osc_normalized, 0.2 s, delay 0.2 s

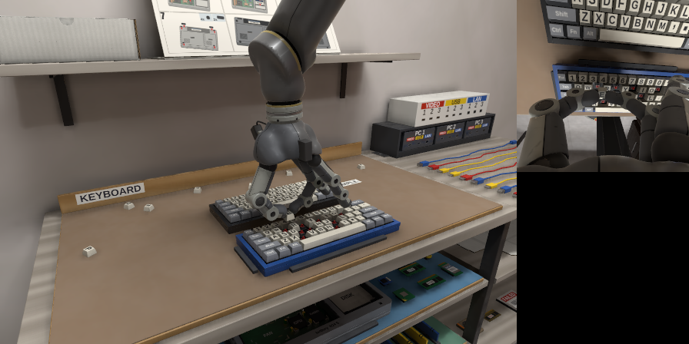R 518 -101 70, -2 -6 -100, -35 -93 6, 8, tips 0 -18 158, 30 114 166, 0 14 160, -30 111 168. Base. Camera 203 349 352, 61 -71 -35, -76 -65 -2

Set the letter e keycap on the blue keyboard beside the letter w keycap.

[0.001, 0.005, -0.008, 0.000, 0.000, 0.000, 1.00, 0.000, 0.000, 0.000, 0.000, 0.000, 0.000, 0.000, 0.000, 0.000, 0.000, 0.000, 0.000, 0.000, 0.000, 0.000]
